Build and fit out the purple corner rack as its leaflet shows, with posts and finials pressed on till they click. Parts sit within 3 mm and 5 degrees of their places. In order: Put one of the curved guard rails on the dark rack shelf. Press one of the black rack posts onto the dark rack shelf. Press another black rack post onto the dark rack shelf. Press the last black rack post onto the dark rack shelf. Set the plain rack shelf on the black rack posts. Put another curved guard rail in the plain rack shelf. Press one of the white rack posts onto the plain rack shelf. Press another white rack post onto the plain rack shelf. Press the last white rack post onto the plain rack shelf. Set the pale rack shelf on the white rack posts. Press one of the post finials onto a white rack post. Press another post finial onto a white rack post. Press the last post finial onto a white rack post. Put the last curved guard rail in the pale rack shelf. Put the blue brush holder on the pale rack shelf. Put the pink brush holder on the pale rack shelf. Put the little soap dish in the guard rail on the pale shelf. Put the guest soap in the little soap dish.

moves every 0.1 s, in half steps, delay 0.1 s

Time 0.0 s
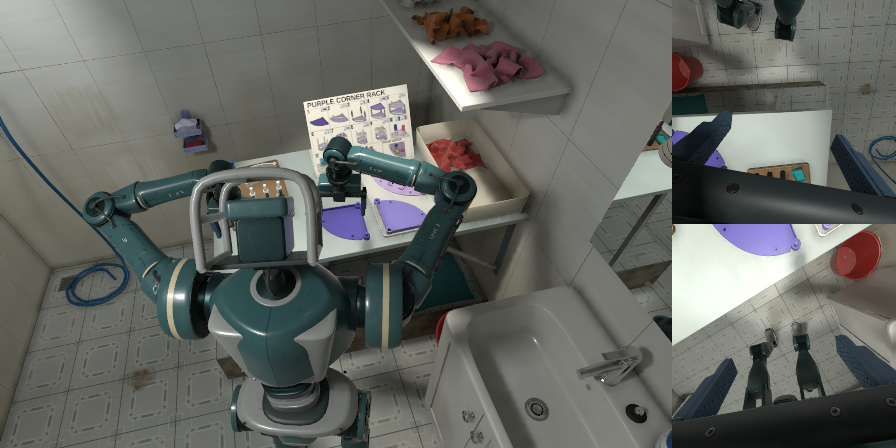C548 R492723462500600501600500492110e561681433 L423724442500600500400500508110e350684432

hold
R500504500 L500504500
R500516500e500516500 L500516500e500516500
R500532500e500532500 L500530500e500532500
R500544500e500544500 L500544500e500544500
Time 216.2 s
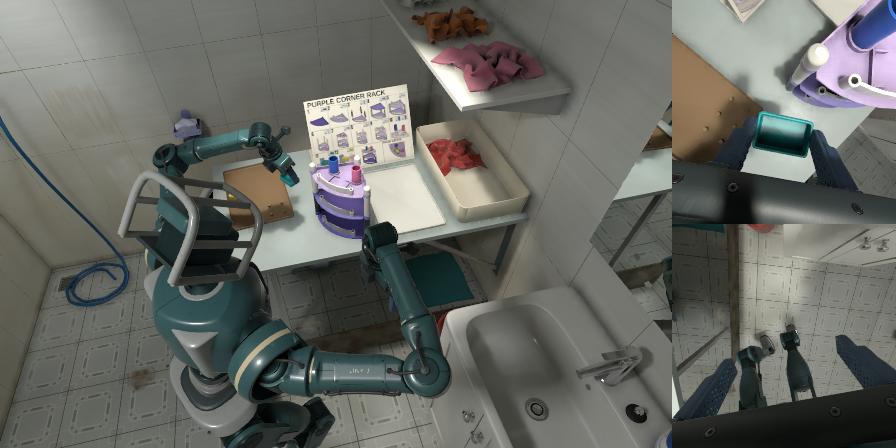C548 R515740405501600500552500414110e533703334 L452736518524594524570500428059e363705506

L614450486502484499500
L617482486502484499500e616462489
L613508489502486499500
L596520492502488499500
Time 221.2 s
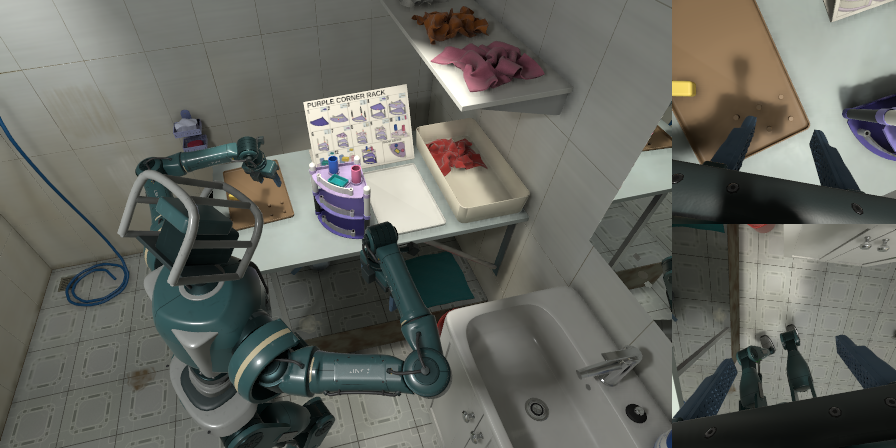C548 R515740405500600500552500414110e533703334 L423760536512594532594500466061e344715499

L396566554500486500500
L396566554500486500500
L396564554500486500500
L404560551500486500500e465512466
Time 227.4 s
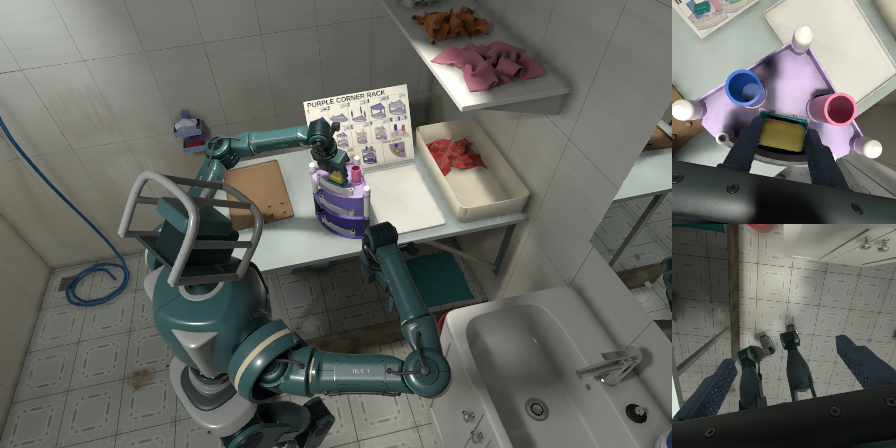C548 R515740405500600500552500414110e533703334 L490735515519594528581500442046e406698504

L498518501
L498510501
L500504500
hold
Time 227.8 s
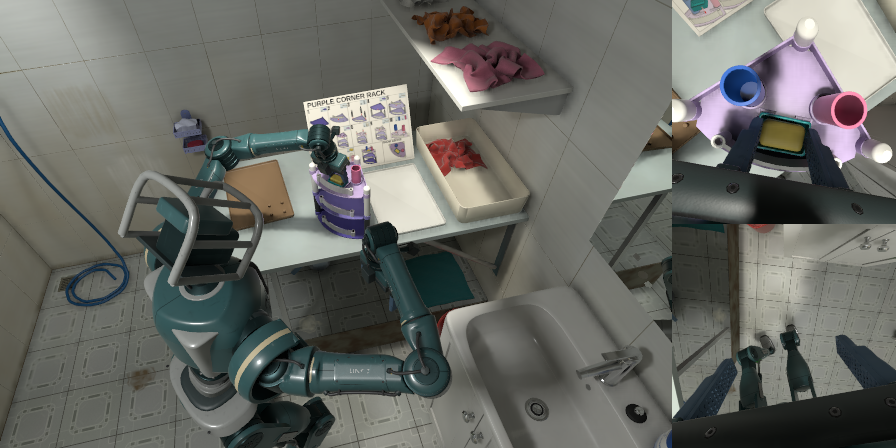C548 R515740405500600500552500414110e533703334 L490738515520594528581500442046e405699504

hold
L500502500501500502511
L500498500e500490497
L502476499
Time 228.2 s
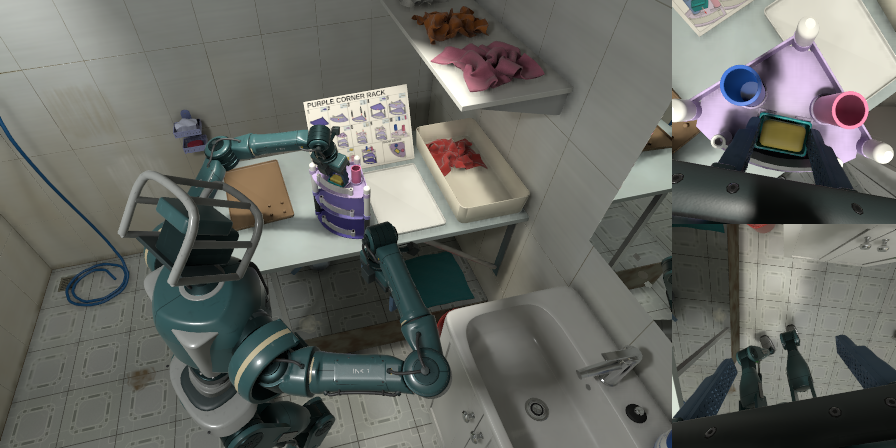C548 R515740405500600500552500414110e533703334 L490738515519594528581501442057e405698504

L496452495
L477438482
L453436467
L426448447
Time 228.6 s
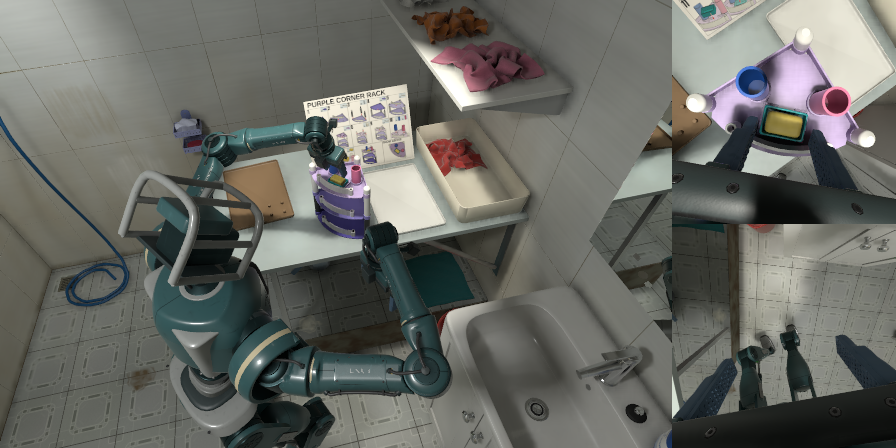C548 R515740405500600500552500414110e533703334 L485727511519594529581501442057e402693503

L409464430
L406474430
L414478437498500501500
L430484449
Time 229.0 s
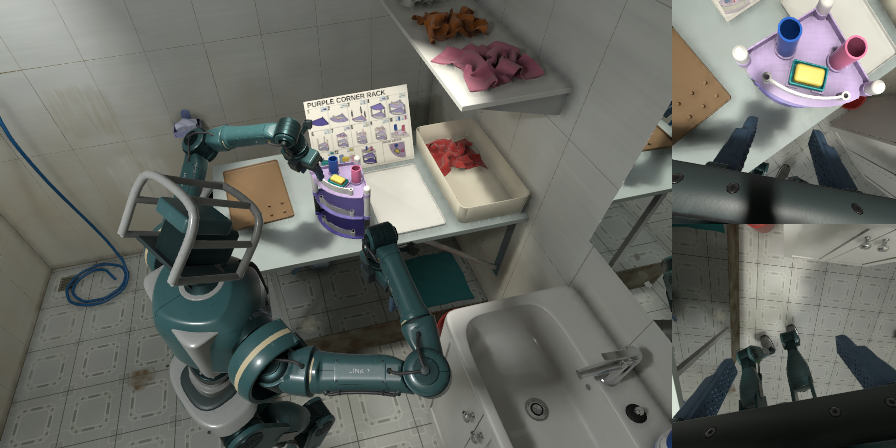C548 R515740405500600500552500414110e533703334 L466720497520594529581500442057e388691505

L451488464e466490498
L473494480
hold
hold
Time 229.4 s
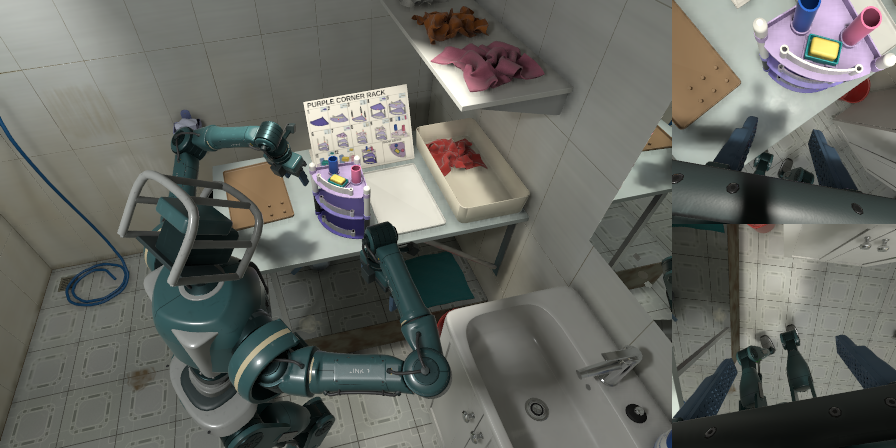C548 R515740405500600501552500414110e533703334 L460718492520594529581500442057e383690505

hold
hold
hold
hold
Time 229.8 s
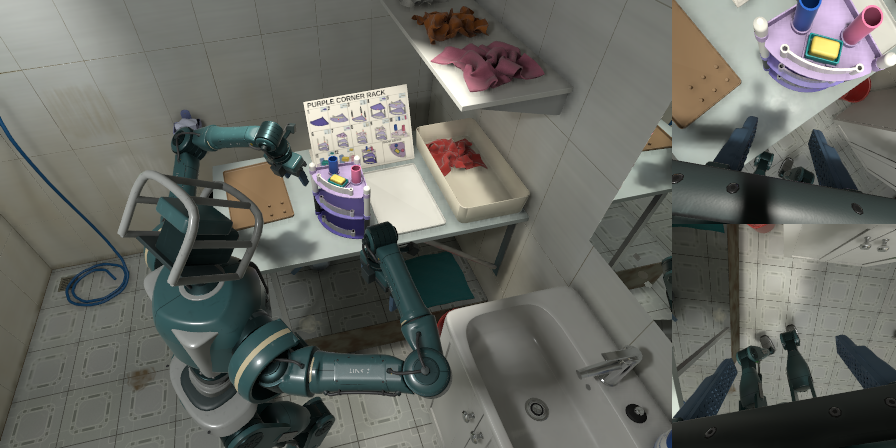C548 R515740405500600500552500414110e533703334 L460718492519594528581501442057e383690505

hold
hold
hold
hold
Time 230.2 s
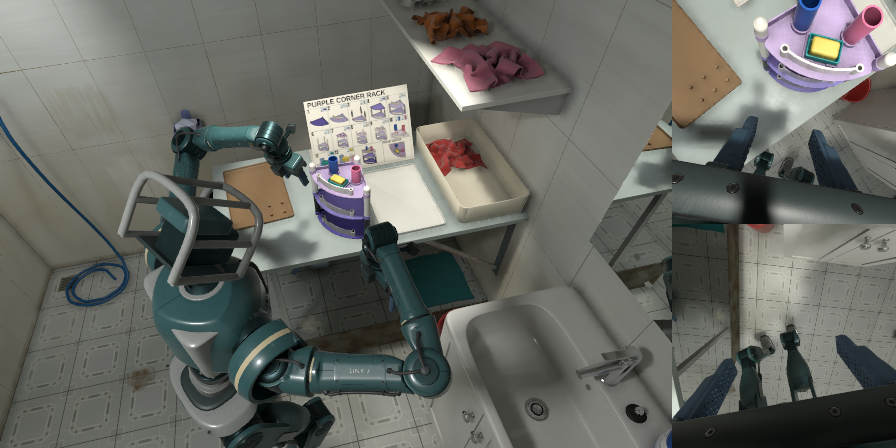C548 R515740405500600500552500414110e533703334 L460718492519594528581501442057e383690505

done
